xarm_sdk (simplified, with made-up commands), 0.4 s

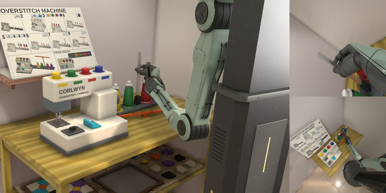R 729 -131 209, 98 20 0, 20 -98 2, 10, tips 20 41 148, 31 70 150, 7 70 150, -13 52 67. Base. Camera -704 752 615, 80 -51 -31, -52 -85 6
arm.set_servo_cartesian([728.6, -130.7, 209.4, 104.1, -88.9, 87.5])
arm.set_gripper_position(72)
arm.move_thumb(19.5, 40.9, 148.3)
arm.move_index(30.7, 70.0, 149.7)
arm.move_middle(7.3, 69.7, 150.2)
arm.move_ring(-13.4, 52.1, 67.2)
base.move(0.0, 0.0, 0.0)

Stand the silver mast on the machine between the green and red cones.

arm.set_servo_cartesian([728.8, -130.7, 209.6, 108.3, -89.0, 83.3])
arm.set_gripper_position(113)
arm.move_thumb(19.3, 37.6, 148.2)
arm.move_index(30.6, 73.7, 150.0)
arm.move_middle(6.8, 73.3, 150.5)
arm.move_ring(-13.4, 52.2, 67.2)
base.move(0.1, 0.0, 0.0)
